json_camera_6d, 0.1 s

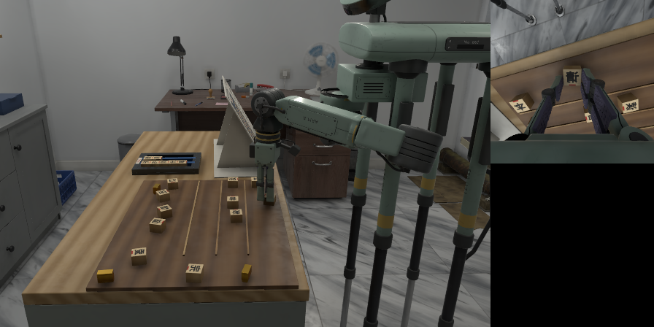R 60 77 1122, 0 94 35, -25 34 -91, 31. Base. Camera 508, 0 -94 -35
{"arm": {"position": [0.060, 0.077, 1.122], "rotation": [0.967, 0.085, -0.240, -0.254, 0.341, -0.905], "gripper": 0.031}, "base": [0.000, 0.000, 0.000]}

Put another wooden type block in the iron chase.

{"arm": {"position": [0.060, 0.077, 1.122], "rotation": [0.967, 0.086, -0.239, -0.254, 0.340, -0.905], "gripper": 0.020}, "base": [0.000, 0.000, 0.000]}
